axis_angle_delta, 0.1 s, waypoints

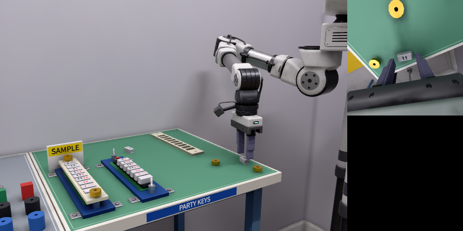R 423 220 853, -1 0 -100, 65 -76 -1, 46. Base. Camera 239 1177 1186, 39 -89 -22, -92 -40 -1

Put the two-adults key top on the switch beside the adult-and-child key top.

position: 0.0 0.1 -1.2; rotation: -0.16 0.48 -0.86 0.6
base: 0.0 0.0 0.0
